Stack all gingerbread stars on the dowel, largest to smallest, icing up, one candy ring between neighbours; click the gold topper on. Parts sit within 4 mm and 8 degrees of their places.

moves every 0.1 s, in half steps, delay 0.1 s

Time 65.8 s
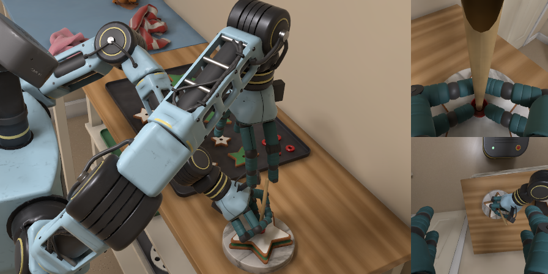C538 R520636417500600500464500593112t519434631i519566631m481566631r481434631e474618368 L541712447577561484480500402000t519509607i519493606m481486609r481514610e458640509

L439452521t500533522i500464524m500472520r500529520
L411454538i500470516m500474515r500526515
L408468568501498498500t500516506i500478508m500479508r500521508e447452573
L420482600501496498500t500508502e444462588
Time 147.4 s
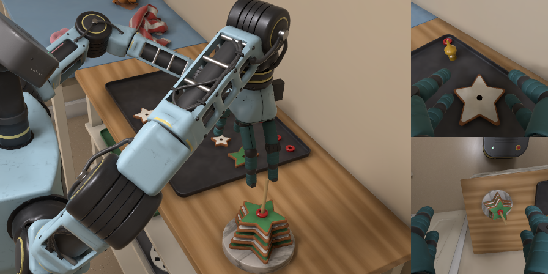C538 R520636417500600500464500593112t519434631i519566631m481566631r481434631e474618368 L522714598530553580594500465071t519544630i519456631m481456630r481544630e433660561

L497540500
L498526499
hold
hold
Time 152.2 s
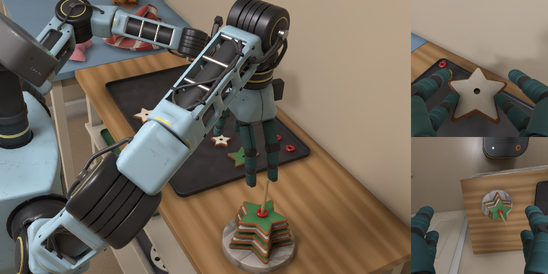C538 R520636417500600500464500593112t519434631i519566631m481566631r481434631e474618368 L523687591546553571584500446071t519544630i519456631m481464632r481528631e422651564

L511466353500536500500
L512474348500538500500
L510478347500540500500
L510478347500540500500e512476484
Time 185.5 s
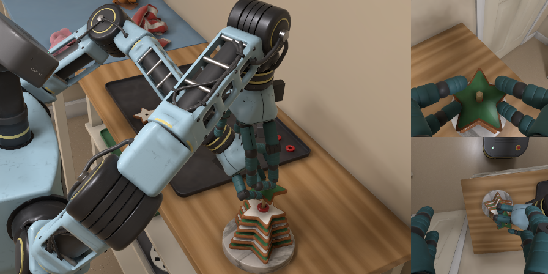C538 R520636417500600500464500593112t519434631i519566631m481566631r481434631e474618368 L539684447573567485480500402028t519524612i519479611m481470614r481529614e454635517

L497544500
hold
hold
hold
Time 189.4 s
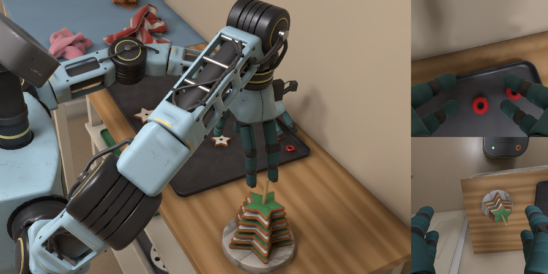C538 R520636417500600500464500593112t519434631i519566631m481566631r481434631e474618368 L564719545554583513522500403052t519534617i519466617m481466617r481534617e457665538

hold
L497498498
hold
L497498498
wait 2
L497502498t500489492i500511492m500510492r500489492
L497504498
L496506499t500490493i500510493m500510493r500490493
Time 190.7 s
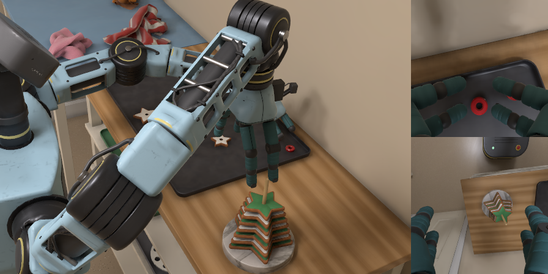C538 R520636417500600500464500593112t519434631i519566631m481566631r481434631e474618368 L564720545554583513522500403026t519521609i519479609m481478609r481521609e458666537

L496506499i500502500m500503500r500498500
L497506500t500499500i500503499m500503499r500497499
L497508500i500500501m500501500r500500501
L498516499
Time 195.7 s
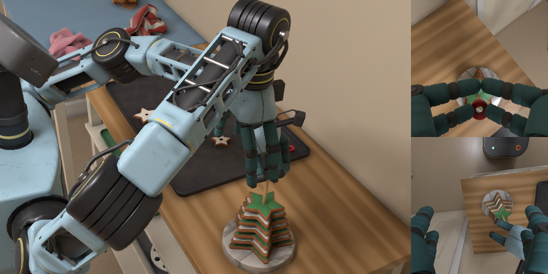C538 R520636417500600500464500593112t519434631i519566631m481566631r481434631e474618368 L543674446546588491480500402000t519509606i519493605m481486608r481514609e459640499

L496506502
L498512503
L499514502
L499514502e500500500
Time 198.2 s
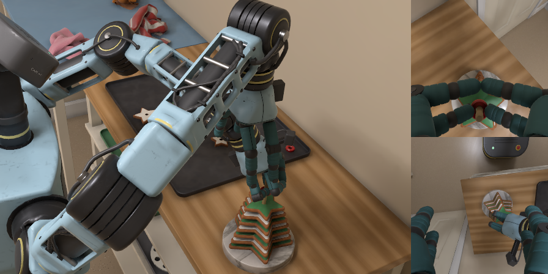C538 R520636417500600500464500593112t519434631i519566631m481566631r481434631e474618368 L543687447555583489480501402000t519509606i519493605m481486609r481514609e459639506

L492534501
L494518501
Lm500506496
hold
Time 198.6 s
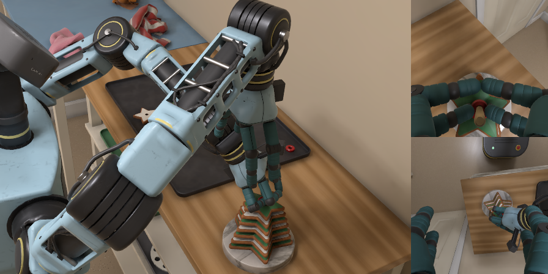C538 R520636417500600500464500593112t519434631i519566631m481566631r481434631e474618368 L543692447561578487480500402000t519509606i519493605m481486609r481514609e458639510

hold
hold
L485480504
L468460509t500503502i500497502m500503498r500496498
L434450520498496499500t500511504i500488505m500495501r500505501
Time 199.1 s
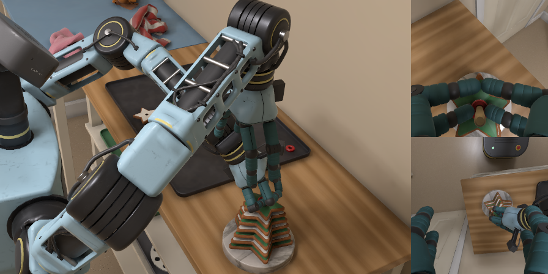C538 R520636417500600500464500593112t519434631i519566631m481566631r481434631e474618368 L542692447561578487480500402000t519509606i519493605m481486609r481514609e458639510

L405456536500492500500t500518506i500480507m500487504r500513504
L395478563500486500500t500517505i500481506m500484505r500516505e435442566
L400500590500480500500e432452574
L413520612500476503500e432464579
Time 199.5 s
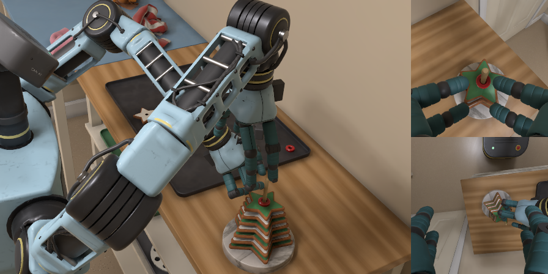C538 R520636417500600500464500593112t519434631i519566631m481566631r481434631e474618368 L531686451562578489483500401030t519524612i519478611m481478611r481523612e450631518

L421530624499472504500t500501500e434476580
L428536628499470504500
L429536630500470503500
L432538629500468503500
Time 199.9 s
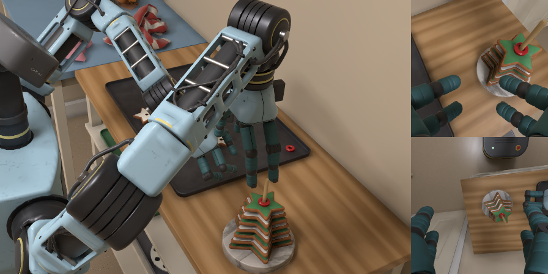C538 R520636417500600500464500593112t519434631i519566631m481566631r481434631e474618368 L518689470563578497496499400041t519529613i519472613m481472613r481528613e440626530

L431538631500468503500e432504569
L431538631500466503500e431508565
L431538631500466503500e427512563
L432536629500464503500e432532574
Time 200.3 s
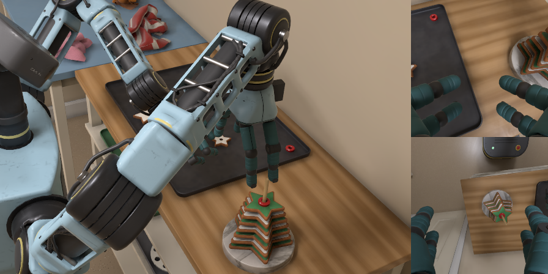C538 R520636417500600500464500593112t519434631i519566631m481566631r481434631e474618368 L508695490562578507513499401041t519529613i519472613m481471613r481529613e429626542

L432538629500464503500e433554582
L432538629500464503500e433582592
L433538628500466503500e427604593
L439538630502466504500e423618585
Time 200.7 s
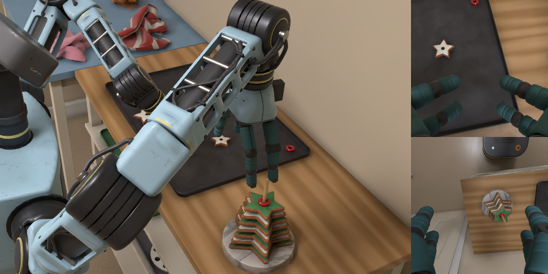C538 R520636417500600500464500593112t519434631i519566631m481566631r481434631e474618368 L498701511559578518531498405041t519529613i519472613m481471613r481529613e417633555

L447538633502466504500e416620572
L449538637502464504500e412620554
L449538640500464503500e404614538
L442538639502466501500
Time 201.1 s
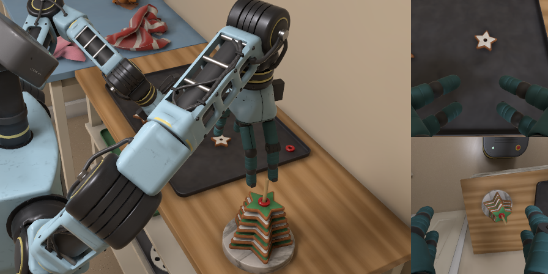C538 R520636417500600500464500593112t519434631i519566631m481566631r481434631e474618368 L489707532554579527547499412041t519529613i519472613m481471613r481529613e404652568

L436538637502468501500
L425538632502470501500
L419538624503472502500
L423532605503478502500
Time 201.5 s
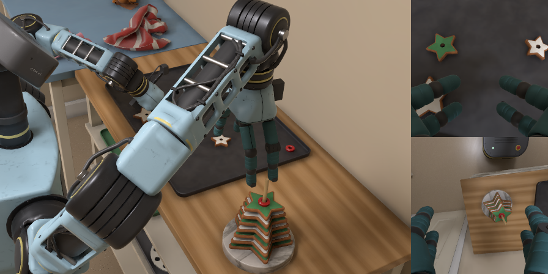C538 R520636417500600500464500593112t519434631i519566631m481566631r481434631e474618368 L480713553549580536561498421041t519529613i519472613m481471613r481529613e386669570

L433528582503484502500
L454518551502490501500
L474510528
hold
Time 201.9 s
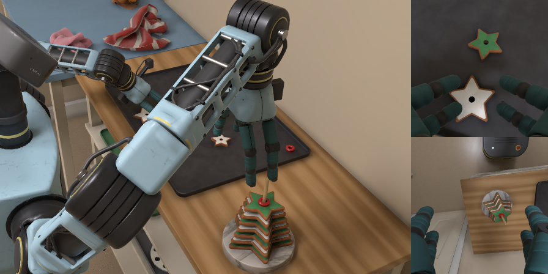C538 R520636417500600500464500593112t519434631i519566631m481566631r481434631e474618368 L469717568544580541568499427041t519529613i519472613m481471613r481529613e372681566

hold
hold
hold
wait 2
L500498497
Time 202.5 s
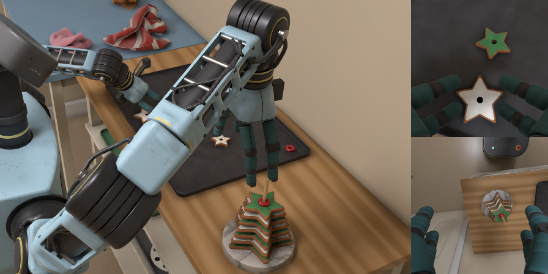C538 R520636417500600500464500593112t519434631i519566631m481566631r481434631e474618368 L468718570544580542569500428041t519529613i519472613m481471613r481529613e370682565

L501498496
hold
hold
hold
hold
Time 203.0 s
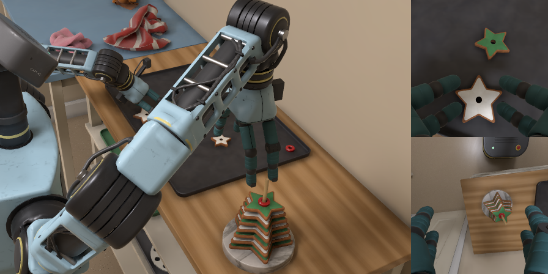C538 R520636417500600500464500593112t519434631i519566631m481566631r481434631e474618368 L468718569544580542569500428041t519529613i519472613m481471613r481529613e370681565

L498516499
L497534498
L496542499
L497540498
L497526498e500492500
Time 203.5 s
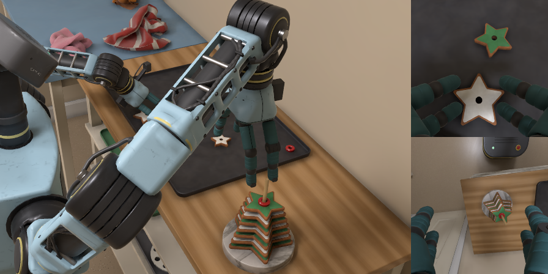C538 R520636417500600500464500593112t519434631i519566631m481566631r481434631e474618368 L468722569544580542569500428041t519529613i519472613m481471613r481529613e370681565

hold
hold
L498502499
hold
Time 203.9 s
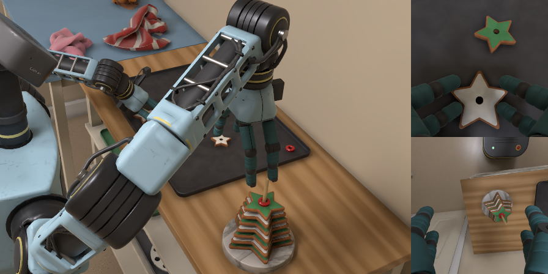C538 R520636417500600500464500593112t519434631i519566631m481566631r481434631e474618368 L468725569544580542569500428041t519529613i519472613m481471613r481529613e370681565

hold
L500502500t500497497i500503497
L502502501t500492496i500508496
Lt500491497i500509497
Lt500500501i500501500m500503499r500497499
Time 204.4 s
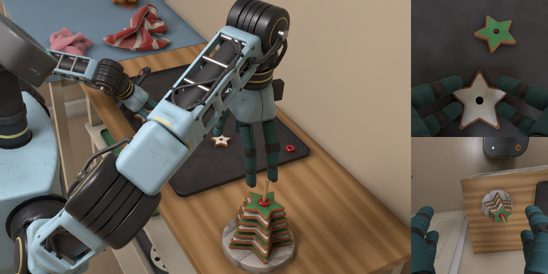C538 R520636417500600500464500593112t519434631i519566631m481566631r481434631e474618368 L468725569544580542569500428032t519524610i519476610m481472613r481529613e370680565

Lt500502501i500501500m500506498r500494498
Lt500501500i500502499m500509496r500491496
Lt500498498i500504498m500509496r500490496
hold
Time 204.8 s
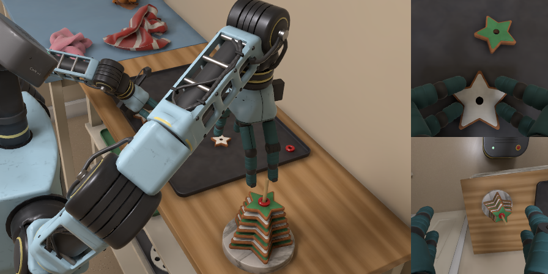C538 R520636417500600500464500593112t519434631i519566631m481566631r481434631e474618368 L468725569544580542569500428028t519523610i519479610m481473612r481528612e370680565

Lm500509497r500491497
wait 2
L498484499
L498460499
L501424496500504500500
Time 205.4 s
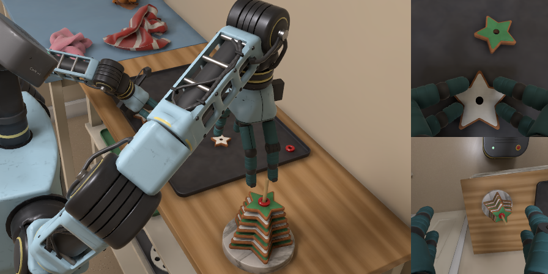C538 R520636417500600500464500593112t519434631i519566631m481566631r481434631e474618368 L468725569543580541569500428024t519522609i519481608m481473612r481527612e370680565

L506396489500510500500
L519388464500516500500
L535398437502520501500
L552418409502522501500
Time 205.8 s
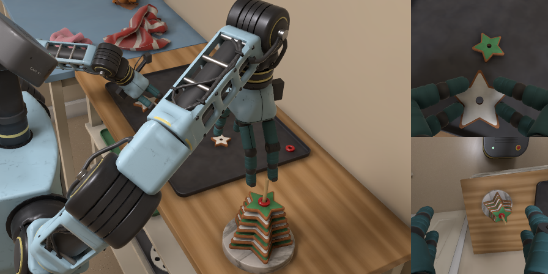C538 R520636417500600500464500593112t519434631i519566631m481566631r481434631e474618368 L469711568545580540566499425024t519522609i519481608m481473612r481527612e371679566

L562438391500524500500
L568450381500526500500
L570458378500528500500e608414509
L571460376500530500500e610412498
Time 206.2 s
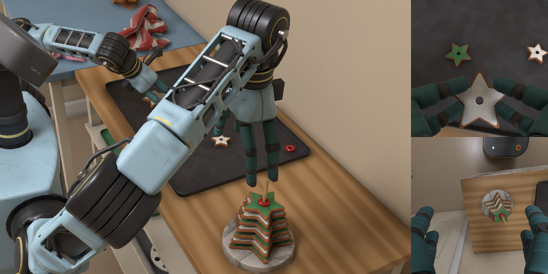C538 R520636417500600500464500593112t519434631i519566631m481566631r481434631e474618368 L478700553549580534557500418024t519522609i519481608m481473612r481527612e385668570

L571460376498530499500
L570460375498530499500
L570460375498530499500
L570462375498530499500
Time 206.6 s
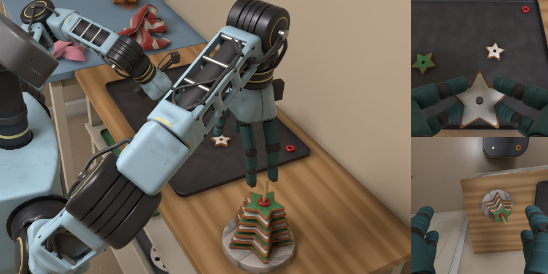C538 R520636417500600500464500593112t519434631i519566631m481566631r481434631e474618368 L490694533554580526543501410024t519522609i519481608m481473612r481527612e403655569

L573460374498532499500e602440452
L573460374498532499500e598444444
L571460373500532497500
L570460375500532497500
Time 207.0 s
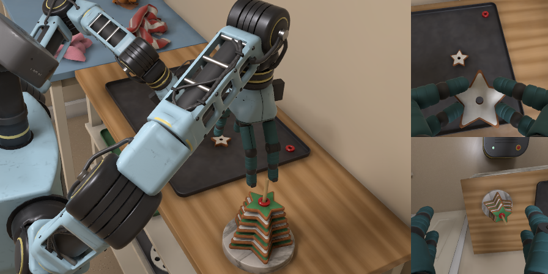C538 R520636417500600500464500593112t519434631i519566631m481566631r481434631e474618368 L502688514557580517528501404024t519522609i519481608m481473612r481527612e419645562

L570460375500532497500
L571460376498530499500
L571460376497530498500e580478420
L571460376497530498500
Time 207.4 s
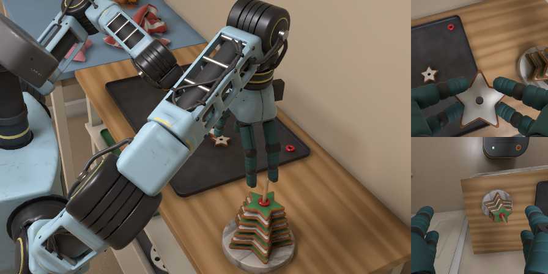C538 R520636417500600500464500593112t519434631i519566631m481566631r481434631e474618368 L513681494559580508512501401024t519522609i519481608m481473612r481527612e434639551

L571460376498530496500
L571462376500528497500t500498499i500502498m500510494r500490494
L571466376500526497500t500493497i500506497m500508495r500492495
L571476376500526497500t500498500i500499501m500500501r500499500
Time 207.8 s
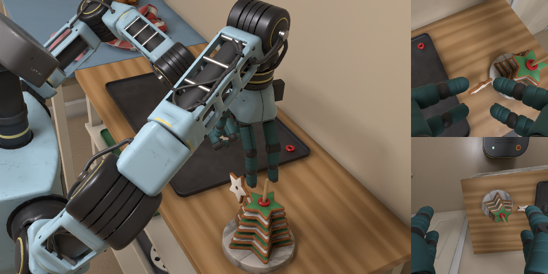C538 R520636417500600500464500593112t519434631i519566631m481566631r481434631e474618368 L524675474559581498496500400023t519521609i519482608m481481609r481520609e446636537

L571486376498524496500i500500501m500501501r500499500
L563496390498520496500i500497503m500497503r500503503
L552502409498514496500m500498501r500502501
L533504440i500498501r500502501
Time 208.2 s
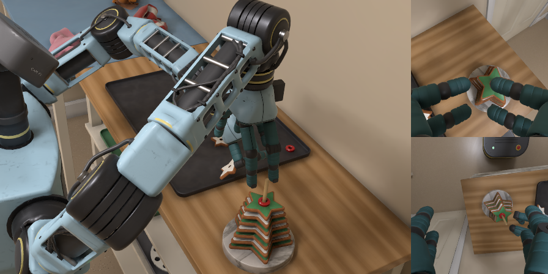C538 R520636417500600500464500593112t519434631i519566631m481566631r481434631e474618368 L536673455558581491484500401020t519519609i519483608m481483608r481517608e456638519

hold
hold
hold
hold
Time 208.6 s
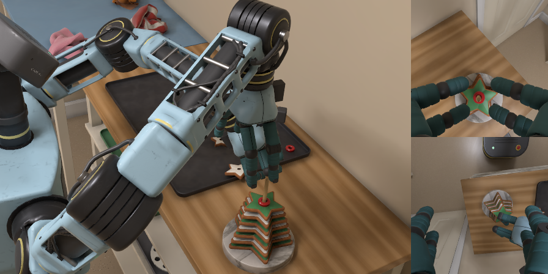C538 R520636417500600500464500593112t519434631i519566631m481566631r481434631e474618368 L540673447559580488480500402022t519519609i519481609m481481609r481519609e458640511

hold
hold
hold
L498498503
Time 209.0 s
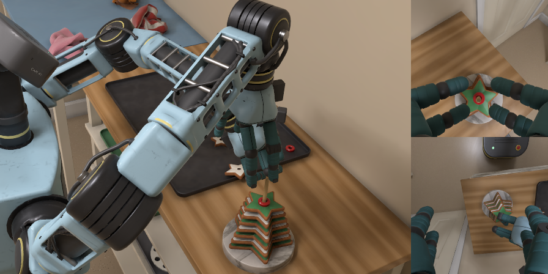C538 R520636417500600500464500593112t519434631i519566631m481566631r481434631e474618368 L540673447559580488480500402022t519519609i519481609m481481609r481519609e458640511

hold
L498498503
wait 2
L496500502500500497500
L493502502494500491500
L490506503491502488500
L489508504491502488500
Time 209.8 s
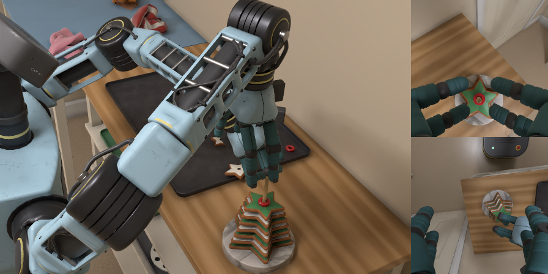C538 R520636417500600500464500593112t519434631i519566631m481566631r481434631e474618368 L540674447561578487480499402022t519519609i519481609m481481609r481519609e458640512

L490510503493502492500
L493512502
L494514501
L497514500
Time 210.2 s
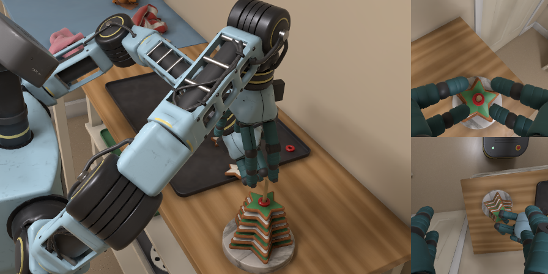C538 R520636417500600500464500593112t519434631i519566631m481566631r481434631e474618368 L539675447564575484479497402022t519519609i519481609m481481609r481519609e457640517

L497512500
hold
hold
hold
